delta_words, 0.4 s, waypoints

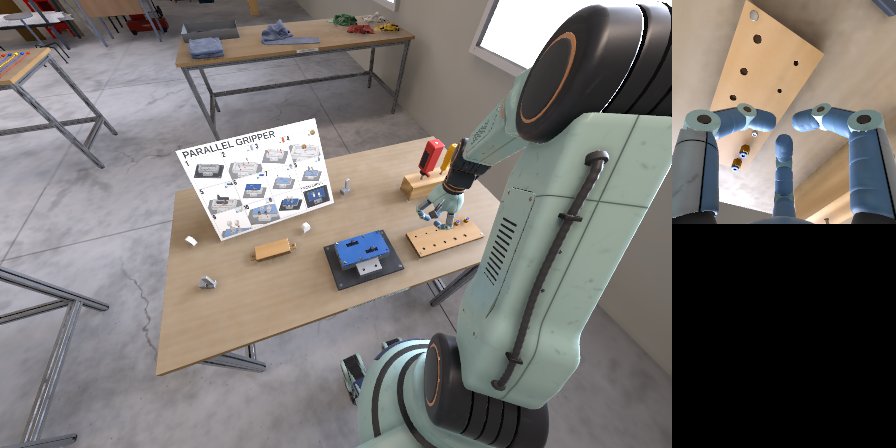R 315 588 435, -2 100 0, -32 -1 95, 19, tips 0 -17 133, 15 9 133, -15 9 133. Base. Camera 658, 0 81 58, 100 0 0

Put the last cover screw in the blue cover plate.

R right 69 down 22 away 11 tipright 1 close 1i500500500m500500500 B500500500
